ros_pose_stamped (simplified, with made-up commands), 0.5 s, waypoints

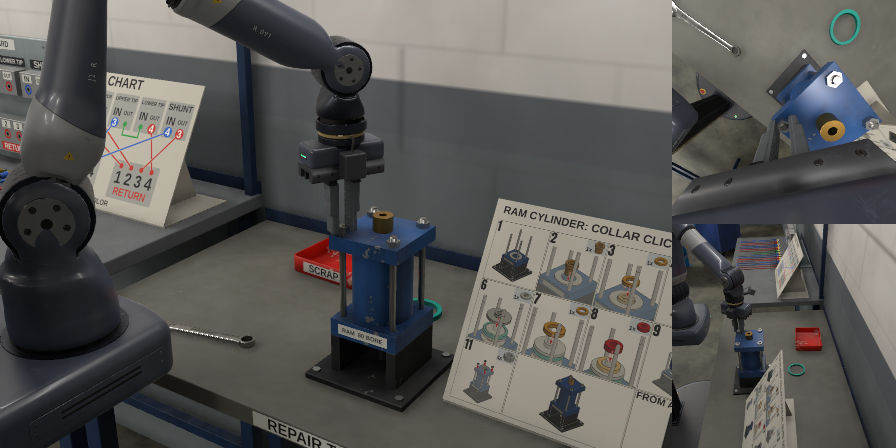R 364 -240 246, 0 1 -100, 87 -49 0, 16. Base. Camera -528 -850 665, 77 53 -36, 57 -82 -2
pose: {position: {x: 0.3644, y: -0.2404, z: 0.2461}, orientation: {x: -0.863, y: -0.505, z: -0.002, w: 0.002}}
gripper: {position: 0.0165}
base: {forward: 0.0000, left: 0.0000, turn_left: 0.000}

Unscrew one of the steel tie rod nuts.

pose: {position: {x: 0.3645, y: -0.2403, z: 0.2469}, orientation: {x: -0.482, y: -0.876, z: -0.002, w: 0.001}}
gripper: {position: 0.0115}
